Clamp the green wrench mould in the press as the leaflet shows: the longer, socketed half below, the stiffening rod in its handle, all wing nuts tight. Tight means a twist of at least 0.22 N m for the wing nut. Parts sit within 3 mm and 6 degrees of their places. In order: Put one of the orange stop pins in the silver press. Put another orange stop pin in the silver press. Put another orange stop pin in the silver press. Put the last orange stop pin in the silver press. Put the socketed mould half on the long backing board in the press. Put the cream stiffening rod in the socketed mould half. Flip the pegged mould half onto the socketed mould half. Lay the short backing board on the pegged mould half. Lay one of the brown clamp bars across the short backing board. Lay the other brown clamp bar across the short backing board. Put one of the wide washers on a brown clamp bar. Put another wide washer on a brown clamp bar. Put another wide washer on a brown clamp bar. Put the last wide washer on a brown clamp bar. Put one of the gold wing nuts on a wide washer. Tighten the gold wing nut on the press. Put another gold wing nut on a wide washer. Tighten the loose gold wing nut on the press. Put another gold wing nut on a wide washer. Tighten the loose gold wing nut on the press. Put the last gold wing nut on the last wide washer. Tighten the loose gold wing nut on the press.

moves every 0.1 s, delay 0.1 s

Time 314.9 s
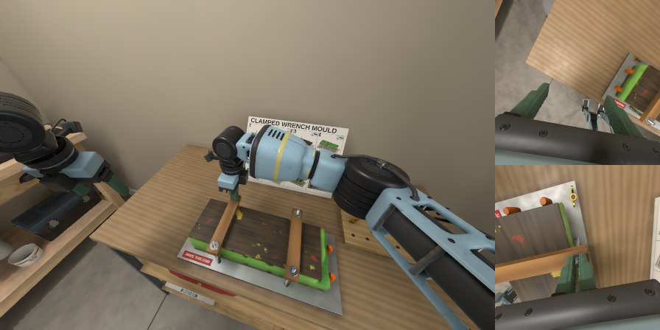C540 R489614341500600500540500592007e556560302 L411583318500598521600500499090e360551253 E500540

R500500496500541500500
R499500497500520500500
hold
hold
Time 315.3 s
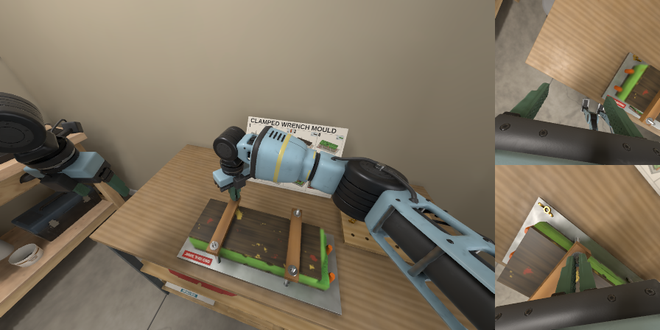C540 R490614341500600500583500555007e556562302 L411583318500598521600500499090e359551253 E500540

R499500497500499500523 L504504502500499500460
R499499497 L510509506499496500460
R499493498 L519516512498493499460
R500485500 L527522519497491499460
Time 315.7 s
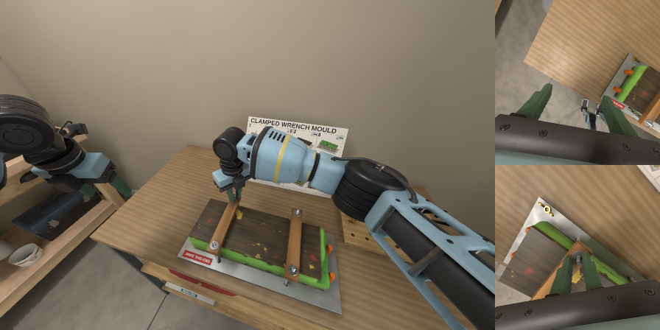C540 R489614340500600500583500555026e557562303 L413585320499598520600500502073e361552256 E500540

R500476501e500484502 L534529524496488498473
R502470500499501500500 L539534526496486498500
R509473499500504500500 L541535527496486499500
R519482496500508500500 L541535527496486498500
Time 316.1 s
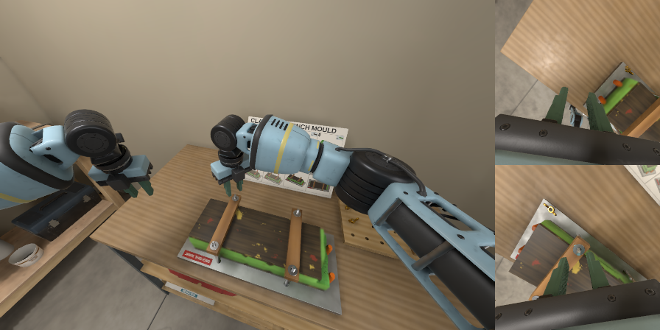C540 R490604340500600500584500555030e557556303 L428597329499599514598499519032e371559272 E500540

R534490493500514500497 L541535527497485498500
R547494491500520500500 L542535527497485499500e541515530
R556496489499523500500 L542535527496486498500e544514528
R561497488499525500500 L541534527496486498500e546515524
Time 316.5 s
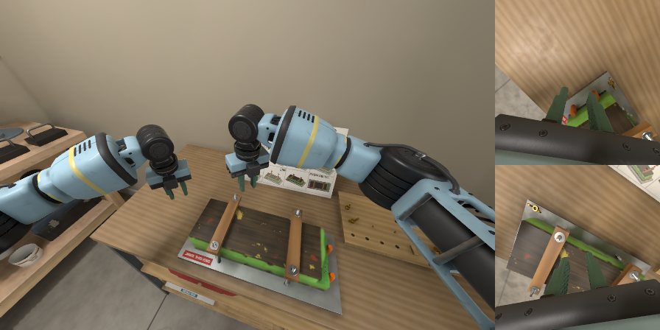C540 R503598337500600501593500537027e572555303 L446613341498600507591499541032e388567287 E500540

R561499488499526500500 L536532524497487499500e543514519
R561499488499526500500e555501480 L531526520498489499500
R562500487499526500500e554500475 L522518515499492499500
R561499488500526500500e550500472 L512510509500496499500
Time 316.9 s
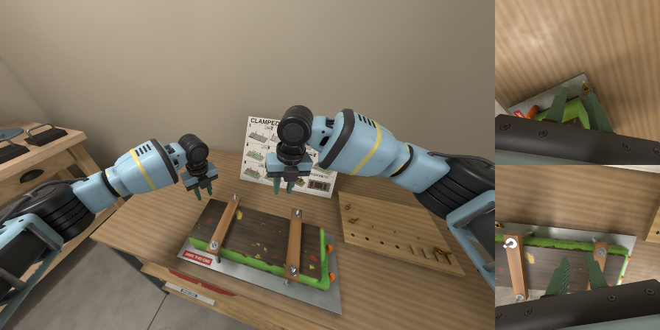C540 R530597332500600500600500499027e597556296 L462627351499600500582500558032e408572296 E500540

R561500488500527499500e548500468 L505505504500498499500
R561501488499526499500e545500465 L501502501
R561500488499526500500e542498462
R561500488499526500500
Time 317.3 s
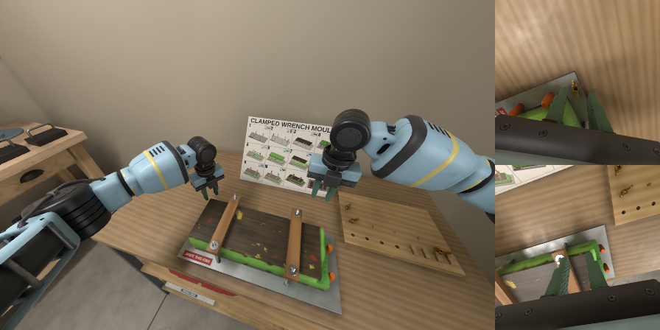C540 R557597327500600501591500459027e618556282 L466629353500600500579500561032e412573297 E500540

R561500488500526500500
R561500488500526499500
R561500488499525499500
R562500488499526500500
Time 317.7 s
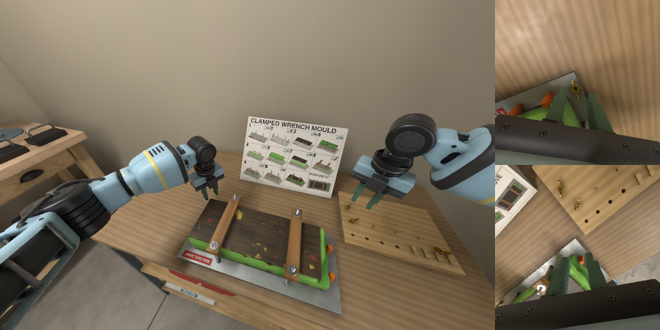C540 R584597321500600500568500427027e634555263 L466629353500600500579500561032e412573297 E500540

R561501489500526500500
R561504489500526499500
R560509488500525499500
R558515489500524500500
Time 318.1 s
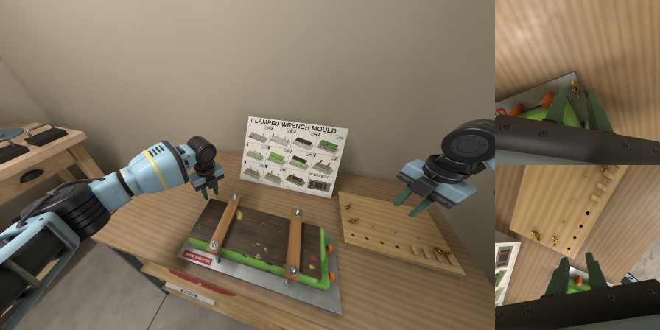C540 R611598316500600500534500406027e642553246 L466629353500600500579500561032e412573297 E500540

R556522489500523500500
R553529490500522499500
R548536490500521499500
R544541491500519499500
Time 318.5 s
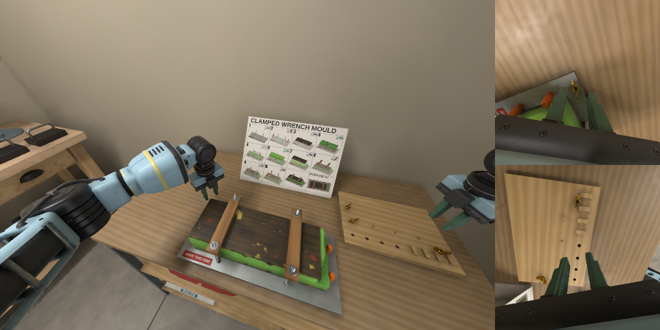C540 R636607311500600500499500400027e645552234 L466629353500600500579500561032e412573297 E500540

R537540492500516499500
R530536494501513500500
R520526496501508500500
R512516497500505499500
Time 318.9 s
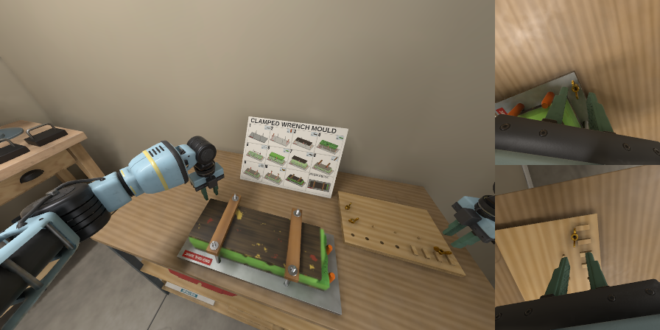C540 R653624307500600500474500404027e645554232 L466629353500600500579500561032e412573297 E500540

R505507499
hold
hold
R500500500
hold
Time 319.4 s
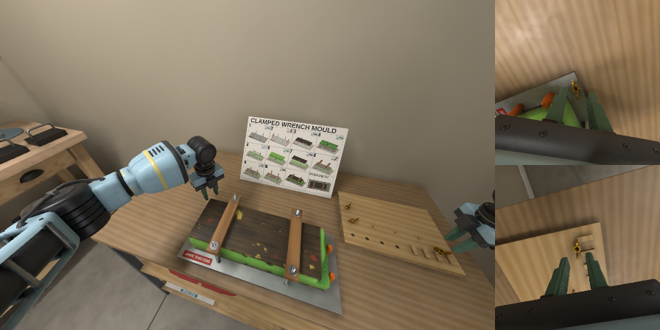C540 R656629306500600500469500405027e645555233 L466629353500600500579500561032e412573297 E500540

L500503500
L501508498
L502514496
L502519496
L502520497
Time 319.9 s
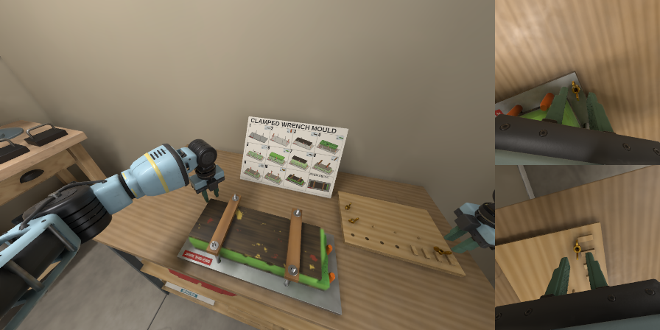C540 R656629306500600500469500405027e645555233 L466633352500600500579500561032e412575296 E500540

L501518498
L500514500
L500512500
L500509500
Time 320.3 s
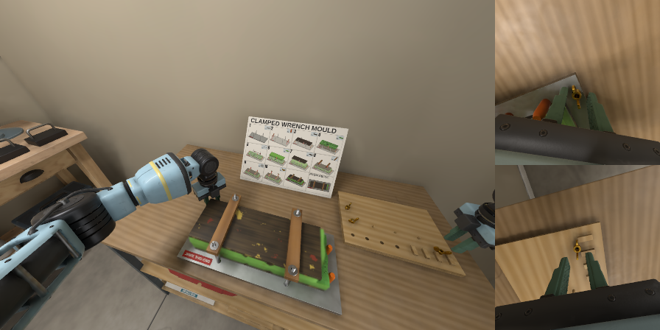C540 R656629306500600500469500405027e645555233 L466640352500600500579500561032e413579295 E500540

hold
hold
hold
L499500500500500500468
hold
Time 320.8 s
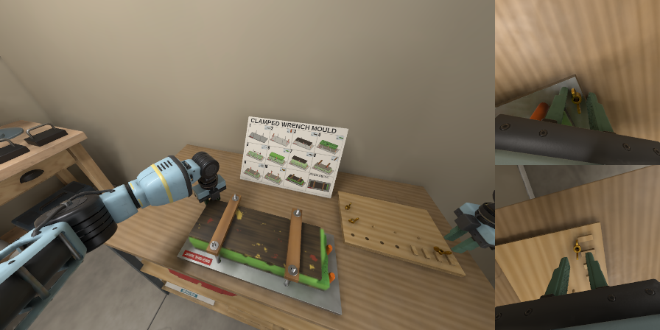C540 R656629306500600500469500405027e645555233 L467643352500600500579500561032e414580295 E500540

L500500500
hold
hold
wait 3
L500492500
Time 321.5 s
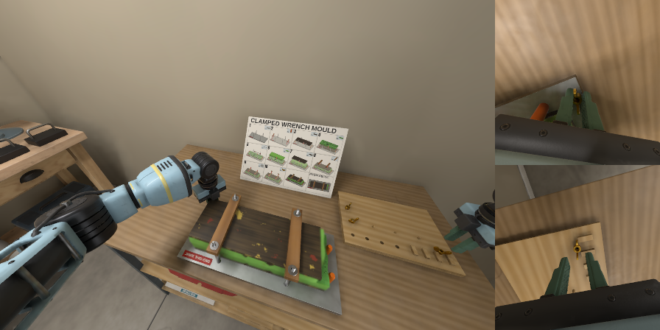C540 R656629306500600500469500405027e645555233 L466643352500600500579500561014e414580295 E500540

L500483500
L500472500
L501463500500501500500e495482505
L503455499500504500500e496477506
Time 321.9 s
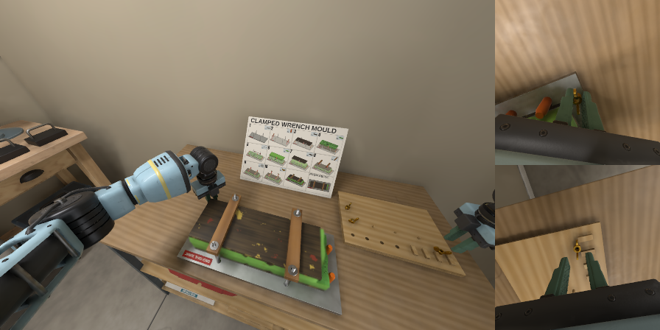C540 R656629306500600500469500405027e645555233 L466636352500600500579500561014e413577296 E500540

L504451498499507500500e498476506
L506445497499510500500e500474507
L508443496500514500500e503473507
L513453494500522500500e507477506
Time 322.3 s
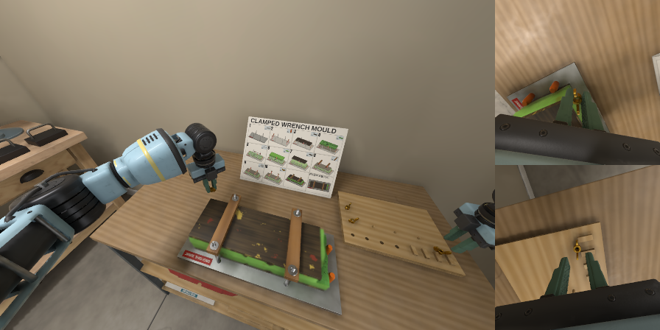C540 R656629306500600500469500405027e645555233 L468614351500600500585500553014e411567298 E500540

L517468493499529500500e510483506
L519486491499534501500e511491505
L521496490500538501500e511496504
L522499490500539500500e511497503
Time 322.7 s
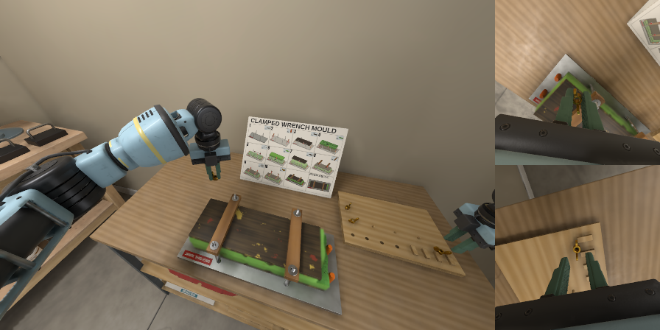C540 R656629306500600500469500405027e645555233 L475599348500600500599500514014e415559301 E500540

L522501490500539500500
L521502491500537500500
L519506492500534500500
L514506494500525500500
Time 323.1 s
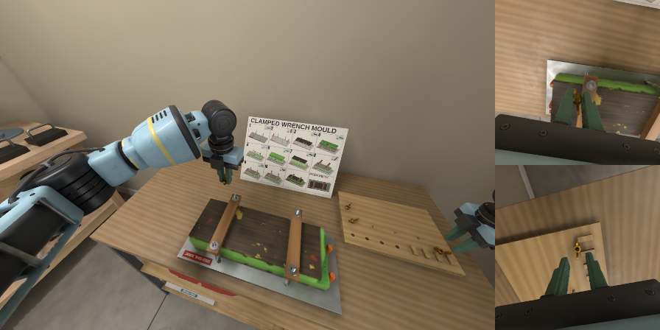C540 R656629306500600500469500405027e645555233 L484600343500600500590500456014e420558302 E500540

L509505496500515500500
L504503498500507500500
hold
hold
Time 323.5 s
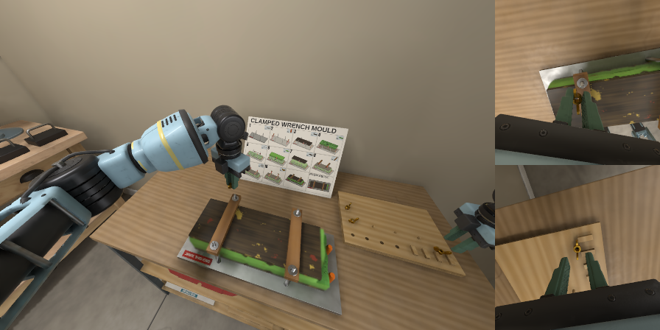C540 R656629306500600500469500405027e645555233 L488602341500600500575500434014e423559303 E500540

L502504499
L504509498
L505515497
L505517498
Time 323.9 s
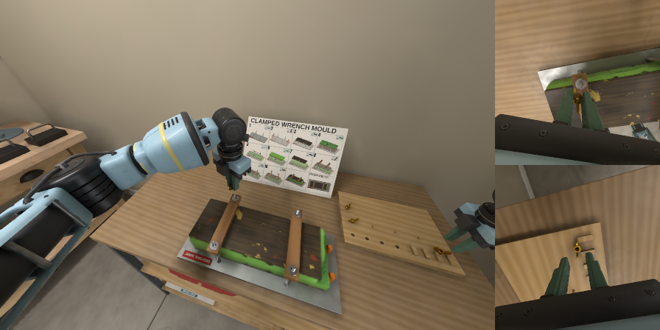C540 R656629306500600500469500405027e645555233 L489604341500600500575500434014e423561302 E500540

L504515499
L501511500
L500508500
L499507500
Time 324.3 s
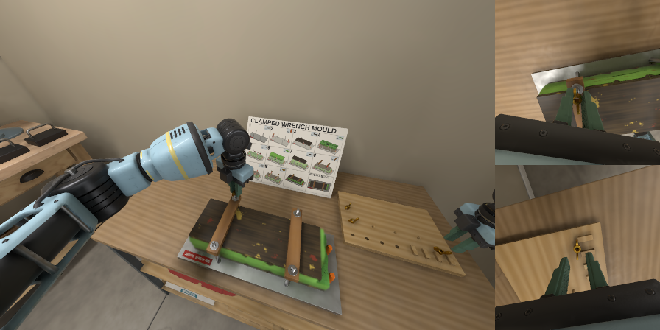C540 R656629306500600500469500405027e645555233 L491610340500600500575500434014e424564302 E500540

hold
hold
hold
L500503500
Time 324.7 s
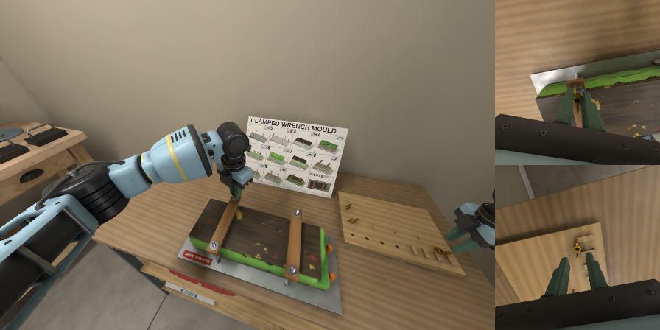C540 R656629306500600500469500405027e645555233 L491612340500600500575500434014e424565302 E500540

L500507500
L500508499
L500506499500501500540
L502499495e500497501
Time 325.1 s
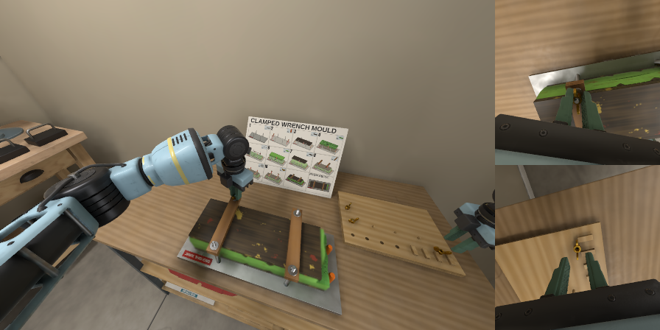C540 R656629306500600500469500405027e645555233 L491615340500600500575500434023e424566301 E500540

L504493491e500494501
L505491492
L507495496500499500500
L514498504499495500500
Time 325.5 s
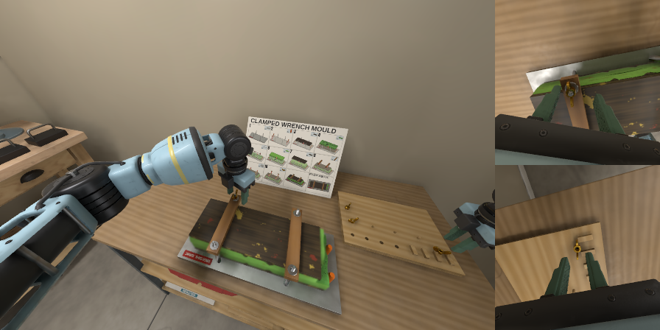C540 R657629307500600500469500405027e645555233 L493612337500600500575500434054e424565302 E500540

L520499512500490500500
L522500505500488500500
L518500492500488500500
L509500481500488499500
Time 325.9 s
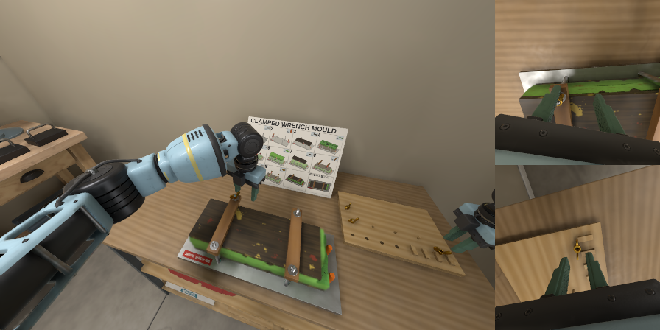C540 R656629306500600500469500405027e645555233 L500612339499600500584501445055e432564303 E500540

L499500476500488499500
L488500480500488499500
L481501488500488500500
L480501504500488500500
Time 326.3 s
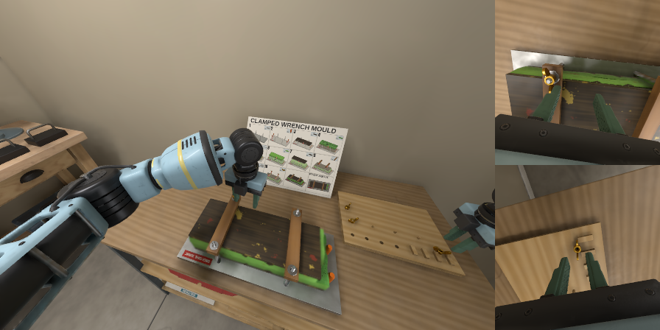C540 R656629307500600500469500405027e645555233 L498612331500600500592500461054e428567302 E500540

L484501517500488500500
L493500526500488500500e505493503
L502500530500488500500
L512500527500488500500
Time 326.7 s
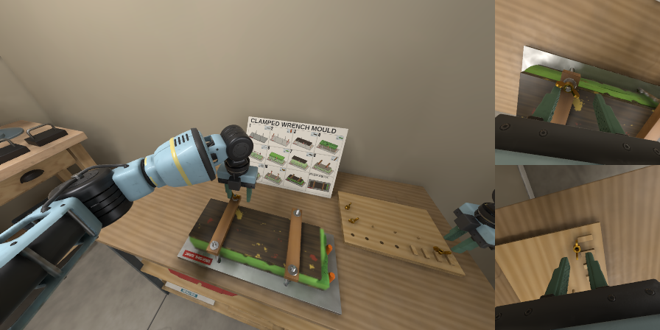C540 R656629306500600500469500405027e645555233 L494612339500600500598500479054e425567302 E500540

L519500517500488500500
L521500501500489500500
L518499488501489500500
L510500479501488500500
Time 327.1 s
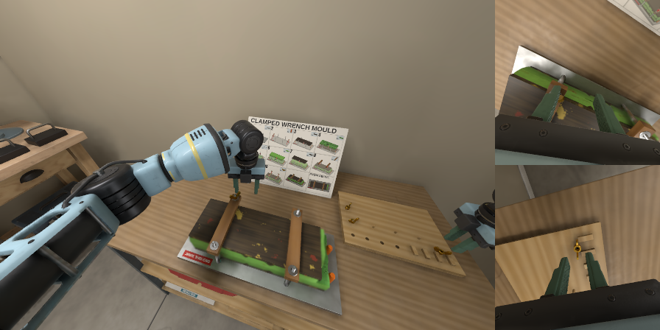C540 R657629306500600500469500405027e645555233 L502612342500600500600500499055e436566303 E500540

L500501475500488499500
L489500481500488499500
L481500493500488500500
L479500508500488500500
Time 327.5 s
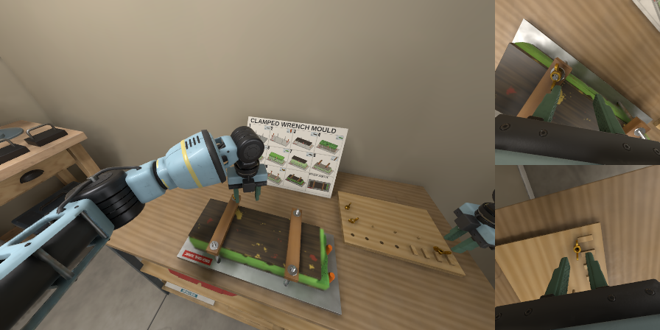C540 R656629306500600500469500405027e645555233 L498612335501600501599499517054e429569302 E500540

L480501520500488500500
L488501528499488501500e503492502
L497501531500488501500
L509500523500488500500
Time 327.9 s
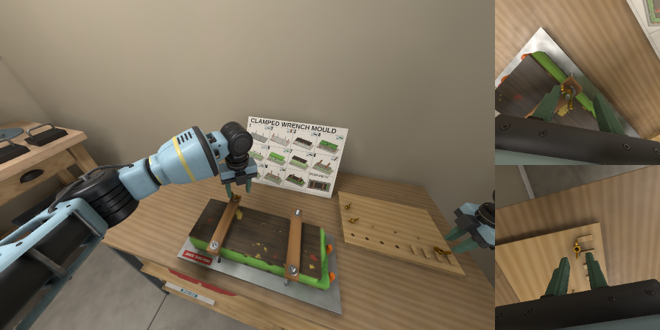C540 R657628306500600500469500405027e645554233 L493612344500600500594500533054e428567302 E500540

L517500511500489500500
L520499497501489500500
L520499485501488499500
L512500478500488499500
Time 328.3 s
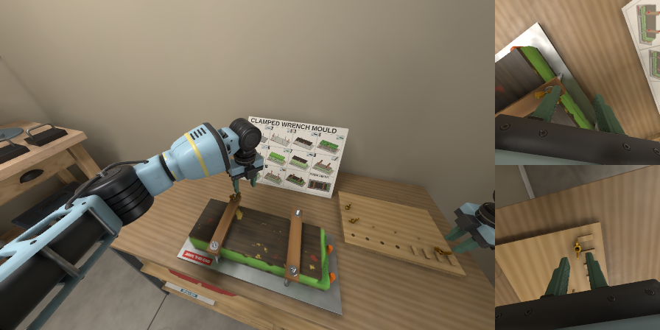C540 R656628306500600500469500405027e645554233 L499612347500600500587500549055e436566302 E500540

L501500477500488500500
L487501485500488500500
L477501495500488500500
L474501508499488500500
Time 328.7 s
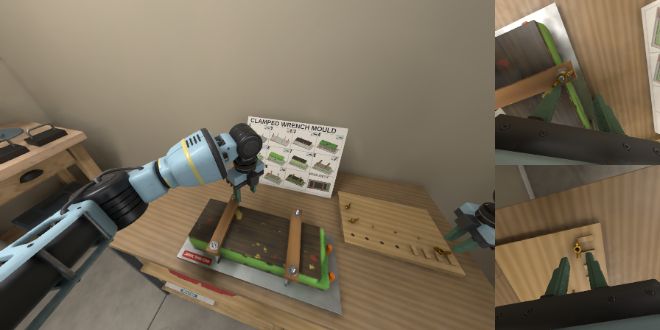C540 R656629306500600500469500405027e645554233 L498612339500600501577499564054e432569302 E500540

L476501519499488500500
L484500525500488500500e499492501
L495500525500489500500
L510500517500489500500
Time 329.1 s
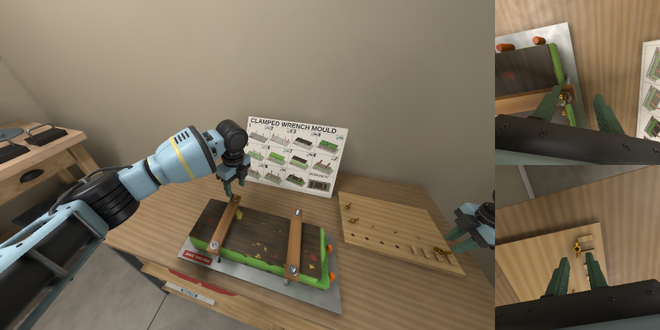C540 R657628307500600500469500405027e645555233 L490613348501600500563499577054e428569302 E500540

L520501507501488500500
L523500496501488500500
L521500486500488500500
L512500480500488499500
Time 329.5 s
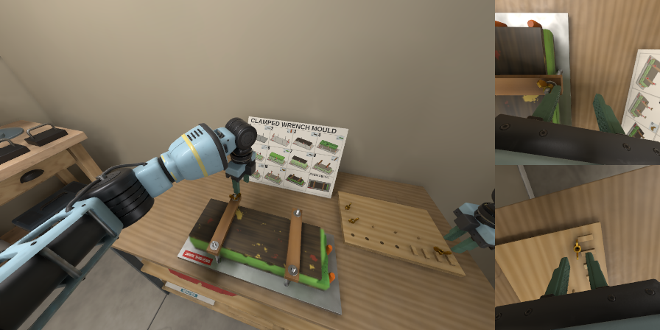C540 R657629306500600500469500405027e645555233 L497613349500600500548500587054e436568302 E500540

L498500479500488500500
L483500488500488500500
L475501496500489500500
L479504493500493500500
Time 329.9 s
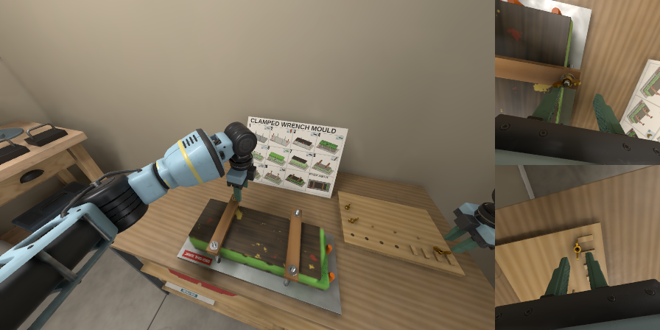C540 R656629307500600500469500405027e645555233 L494613343500600501532499595054e431571301 E500540

L488506487500498500469e483505497
L496505490
hold
hold
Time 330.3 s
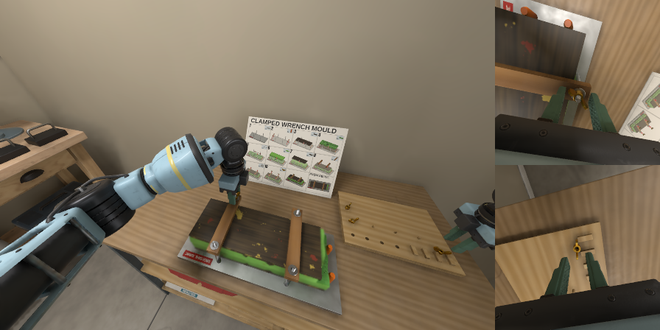C540 R657629306500600500469500405027e645555233 L490615339500600501528499596032e424573300 E500540

hold
hold
L500500500500500500477
hold
hold
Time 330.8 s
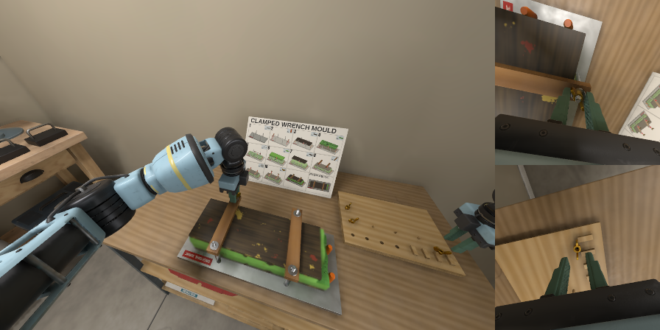C540 R656629306500600500469500405027e645555233 L490615340500600501528499596018e424573300 E500540

hold
L500500499499512500500
L500500499499534501500
L500500499500549501500
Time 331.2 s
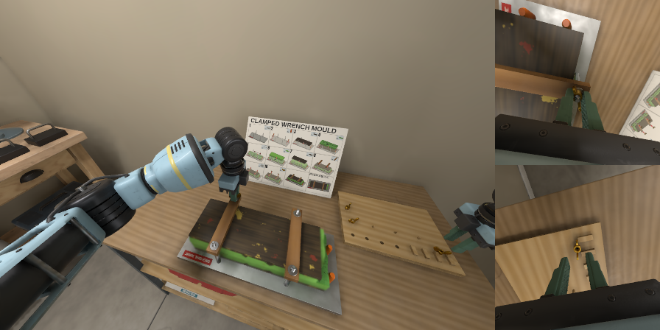C540 R656629306500600500469500405027e645555233 L490615340500600501535499594014e424573300 E500540

L500500499500554501500
L500500499500554501500e497490502
L500500499499555501500
L500500498499554501500
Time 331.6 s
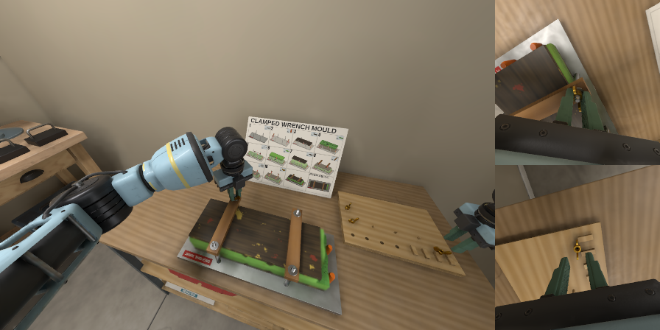C540 R656629306500600500469500405027e645555233 L490615340501600501594499534014e423569301 E500540

L500500498500554501500
L500500498500555501500
L500500498500555501500e500491502
L500500499500554502500
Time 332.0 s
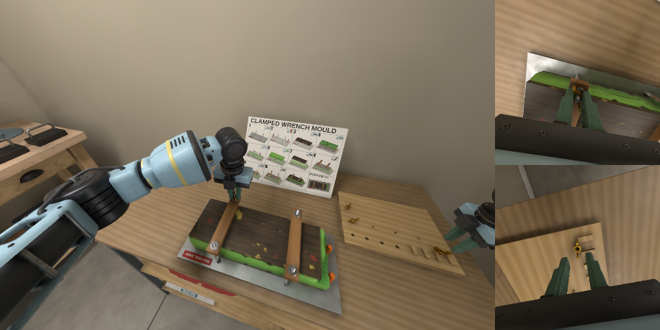C540 R656629306500600500469500405027e645555233 L490615340501600500593499464014e423568301 E500540

L499500499500554502500
L499500499500542501500
L499500499500521501500
hold
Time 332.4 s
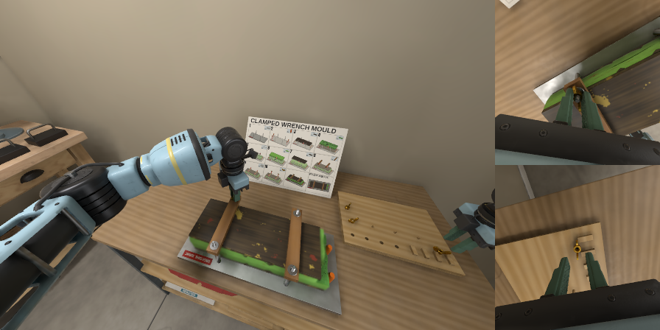C540 R656629307500600500469500405027e645555233 L490615340501600500545500411014e422565302 E500540

hold
L499500499500524502500
L499500499500542502500
L499500499500532501500
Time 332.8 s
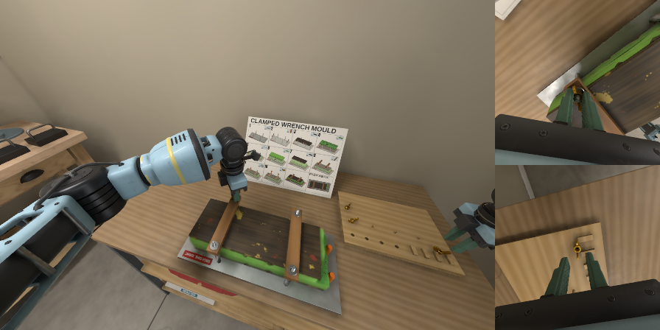C540 R656629307500600500469500405027e645555233 L490615340500600500529500404014e422565302 E500540

hold
hold
hold
R501502499500503500495 L500500499500503501515
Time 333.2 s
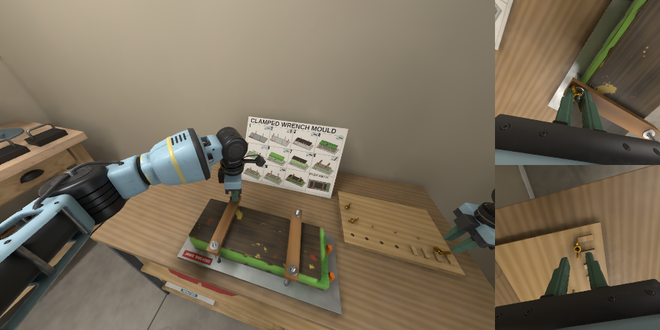C540 R656629307500600500469500405027e645555233 L490615340500600500503500400015e422564302 E500540

R503505498500507500500 L500498499
R506510497500511500500 L500492499
R507514496501514500500 L500484500e499489502
R506517497501512500500 L500474500e499484503
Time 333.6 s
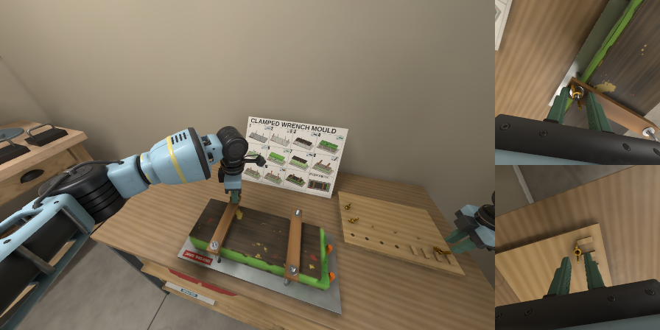C540 R658631306500600500460500408022e645555233 L490614339500600500502500400030e423564302 E500540

R503518497500507500500 L498468500500499500500e498483502
R501515499500503500500 L491472498501495499500e490487499
R500511500500501500478 L480481495501489499500e478493496
R500506500 L465487491502481498500e463498491
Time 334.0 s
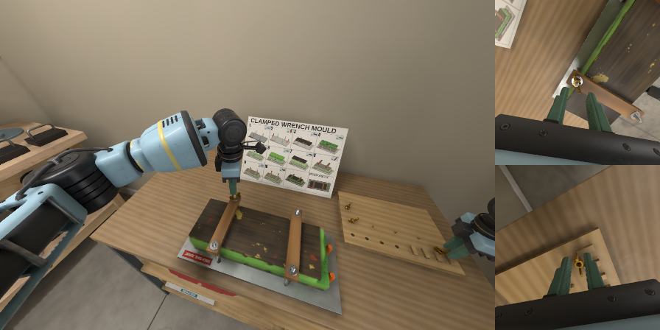C540 R660638305500600500449500414022e644557234 L488602339500600501504501400030e420557302 E500540

L454489487503475497500e451500484
L447488485503471496500e445499478
L442488484503468496500
L440488483503467496500
